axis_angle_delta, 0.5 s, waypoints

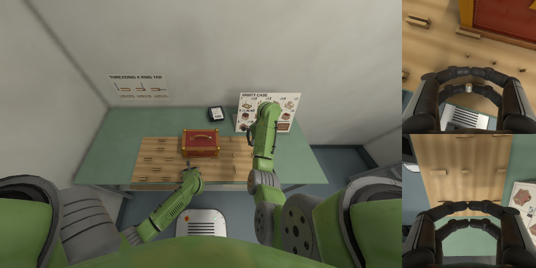R 514 -299 188, 0 0 -100, 100 1 0, 0, tips 18 -9 129, 18 6 129, -18 8 129, -18 -8 129. L 382 70 28, 53 15 -84, 26 -97 -1, 0, tips 18 8 130, 18 -4 130, -18 -13 130, -18 13 130. Base. Head 0 56. Camera 102 -1 874, 56 0 -83, 0 -100 0

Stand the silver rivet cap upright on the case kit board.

right position: 0.1 0.0 0.0; rotation: 0.82 0.57 0.10 0.1; thumb: 0.0 1.0 -0.6; index: 0.0 -1.4 -0.9; middle: 0.0 -1.5 -1.0; ring: 0.0 1.5 -1.0
left position: -0.1 0.0 1.1; rotation: 0.25 -0.97 -0.01 33.1; thumb: 0.0 -0.2 -0.1; index: 0.0 0.2 -0.2; middle: 0.0 0.2 -0.2; ring: 0.0 -0.2 -0.2
base: 0.0 0.0 0.0
head: 0.2 0.0
